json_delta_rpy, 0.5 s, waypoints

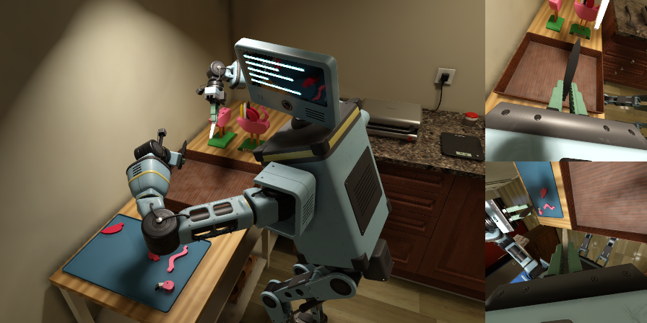R 516 -58 368, -31 57 -76, 15 -76 -63, 9. L 520 168 291, 15 -75 -64, -98 -19 0, 13. Base. Camera -282 924 1010, 46 -68 -56, -84 -54 -3

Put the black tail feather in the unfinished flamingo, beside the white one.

{"right": {"position": {"x": 0.3, "y": 0.0, "z": -0.3}, "rotation": {"roll": 0.5, "pitch": 0.2, "yaw": 0.5}, "grip": 0.00}, "left": {"position": {"x": -0.1, "y": 0.1, "z": -0.3}, "rotation": {"roll": 0.1, "pitch": 0.1, "yaw": -0.1}, "grip": 0.00}, "base": {"forward": 15.9, "left": -83.1, "turn_left": 8.0}}
